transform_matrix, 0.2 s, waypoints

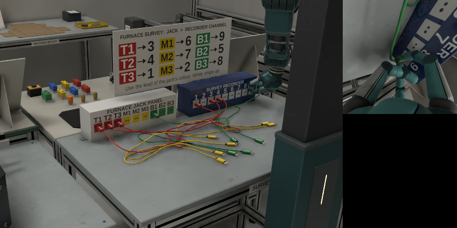R 501 -381 56, 69 2 -72, 72 -1 69, 25, tips 0 29 106, 16 9 149, -13 7 147. Base. Camera -836 1016 730, 76 -53 -39, -56 -82 3
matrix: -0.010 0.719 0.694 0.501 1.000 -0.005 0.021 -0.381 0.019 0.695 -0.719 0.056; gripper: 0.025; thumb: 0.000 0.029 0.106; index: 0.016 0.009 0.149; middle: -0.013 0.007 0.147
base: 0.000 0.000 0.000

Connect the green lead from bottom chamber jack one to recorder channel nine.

matrix: -0.013 0.720 0.694 0.508 1.000 -0.002 0.020 -0.382 0.016 0.694 -0.720 0.055; gripper: 0.010; thumb: 0.000 0.030 0.107; index: 0.000 0.000 0.139; middle: 0.000 0.000 0.140
